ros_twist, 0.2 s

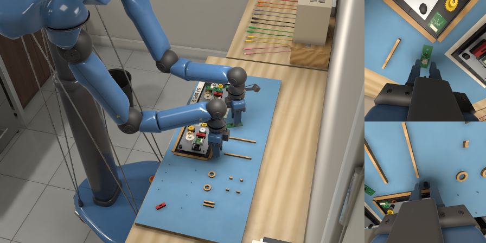R 501 -74 51, 0 0 -100, 0 -100 0, 25. L 531 117 55, 0 0 -100, -47 88 0, 26. Base. Camera 821 -1246 1400, -26 67 -70, 95 30 -7

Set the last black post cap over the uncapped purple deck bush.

right_twist: {linear: {x: 0.000, y: 0.000, z: 0.000}, angular: {x: 0.00, y: 0.00, z: 0.00}}
right_gripper: {position: 0.025}
left_twist: {linear: {x: -0.002, y: 0.002, z: -0.015}, angular: {x: 0.00, y: 0.00, z: -0.10}}
left_gripper: {position: 0.026}
cmd_vel: {linear: {x: 0.000, y: 0.000}, angular: {z: 0.00}}
